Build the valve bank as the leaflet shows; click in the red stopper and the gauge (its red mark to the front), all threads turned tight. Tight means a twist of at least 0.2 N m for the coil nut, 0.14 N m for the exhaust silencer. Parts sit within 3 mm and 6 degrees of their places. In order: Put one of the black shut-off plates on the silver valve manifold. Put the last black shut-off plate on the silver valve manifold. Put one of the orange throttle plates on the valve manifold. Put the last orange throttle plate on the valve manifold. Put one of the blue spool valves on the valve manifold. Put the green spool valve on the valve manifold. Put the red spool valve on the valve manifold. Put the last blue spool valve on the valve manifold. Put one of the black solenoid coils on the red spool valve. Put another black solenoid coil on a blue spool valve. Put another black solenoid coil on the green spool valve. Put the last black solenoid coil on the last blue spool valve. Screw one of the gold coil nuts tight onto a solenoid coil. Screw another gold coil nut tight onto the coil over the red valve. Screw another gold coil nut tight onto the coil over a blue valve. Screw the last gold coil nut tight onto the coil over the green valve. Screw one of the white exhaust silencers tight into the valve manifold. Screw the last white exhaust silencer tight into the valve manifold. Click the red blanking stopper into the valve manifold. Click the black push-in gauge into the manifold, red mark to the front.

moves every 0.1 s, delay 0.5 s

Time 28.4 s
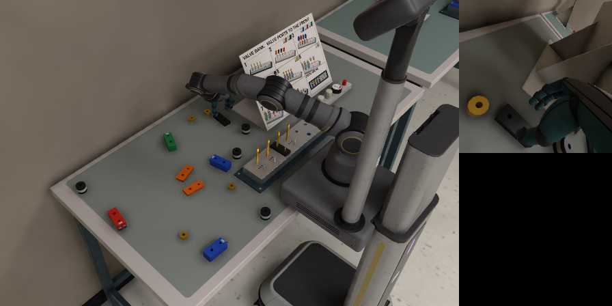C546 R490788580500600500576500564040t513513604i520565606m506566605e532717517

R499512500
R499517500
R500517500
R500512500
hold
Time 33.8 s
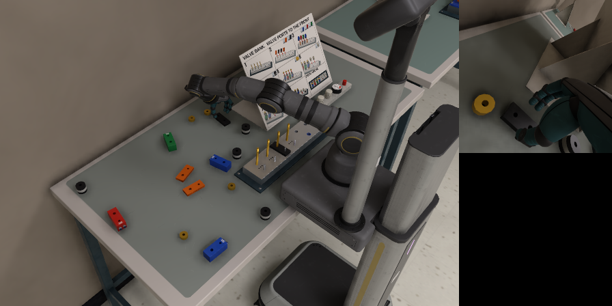C546 R490787580500600500577500563040t513513604i520565606m506566605e532717517

hold
hold
R500509501
R500518501
R500524501
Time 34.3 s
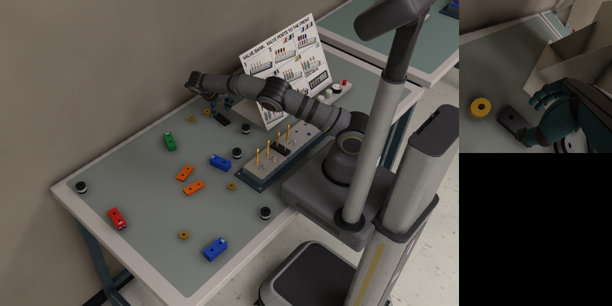C546 R490786580500600500577500563040t513513604i520565606m506566605e532717517

R500523500
R500516500
hold
hold
hold
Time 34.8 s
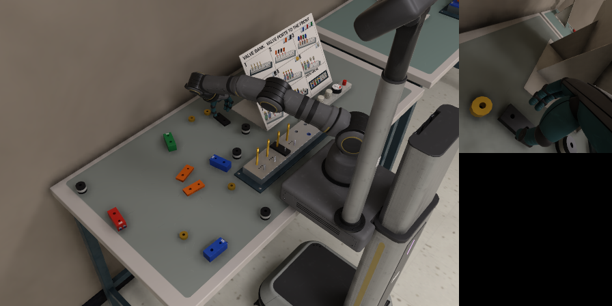C546 R490789580500600500577500563040t513513604i520565606m506566605e532719518

hold
R501490501
R501481501
R501475501
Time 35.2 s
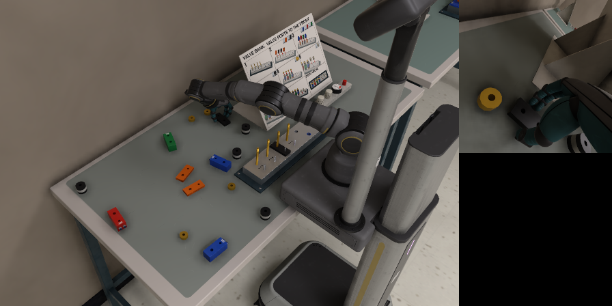C546 R490794580500600500577500563040t513513604i520565606m506566605e531722518

R500476500
R500483500
hold
hold
hold
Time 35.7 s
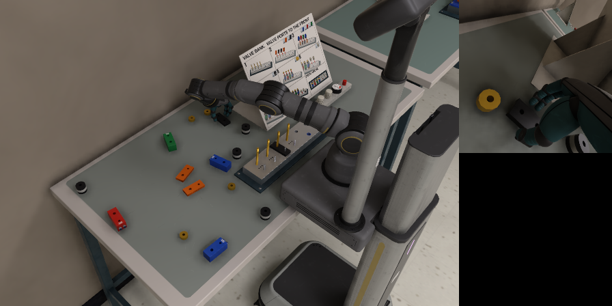C546 R490791580500600500577500563040t513513604i520565606m506566605e532719518

hold
R501508501
R501517501500501500500
R501524501
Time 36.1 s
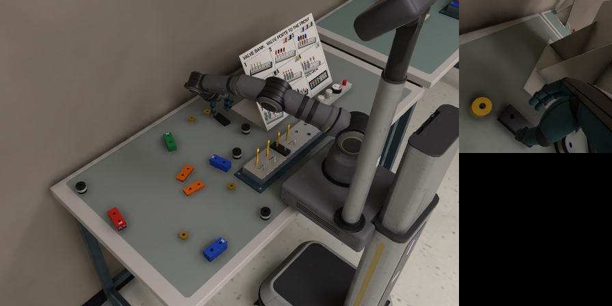C546 R490786580500600500577500563040t513513604i520565606m506566605e532717517

R500523500
R500516500
hold
hold
hold
